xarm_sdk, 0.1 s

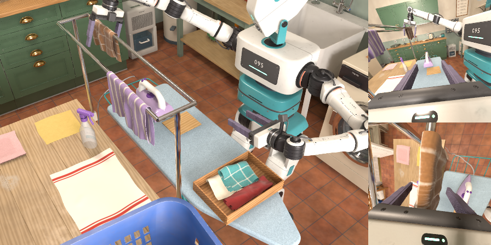R 579 -548 1256, 37 -3 -93, -93 8 -37, 114. L 416 151 1181, -9 -98 -17, -100 9 -3, 79. Base. Camera 1276 843 2102, -49 -58 -66, -76 65 -1
right.set_servo_cartesian([578.9, -548.4, 1255.8, -158.2, -0.1, -94.8])
right.set_gripper_position(759)
left.set_servo_cartesian([416.2, 150.5, 1180.9, -168.8, -79.8, -106.4])
left.set_gripper_position(525)
base.move(0.0, 0.0, 0.0)

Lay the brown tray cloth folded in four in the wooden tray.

right.set_servo_cartesian([583.9, -548.3, 1257.8, -158.2, -0.1, -94.8])
right.set_gripper_position(493)
left.set_servo_cartesian([415.9, 150.3, 1181.1, -168.7, -79.8, -106.4])
base.move(-0.1, 0.0, 0.0)
